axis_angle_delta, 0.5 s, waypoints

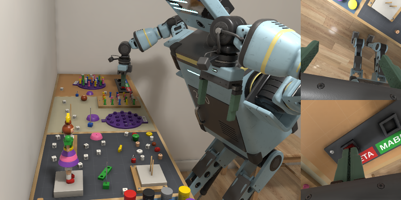R 147 -690 37, 0 1 -100, -62 -78 0, 2. L 321 244 280, 0 0 -100, 0 -100 0, 110. Base. Camera 876 809 576, -49 -80 -35, -86 50 8

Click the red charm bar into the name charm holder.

right position: 0.0 0.0 -1.8; gripper: 0.0
left position: 0.0 0.0 0.0
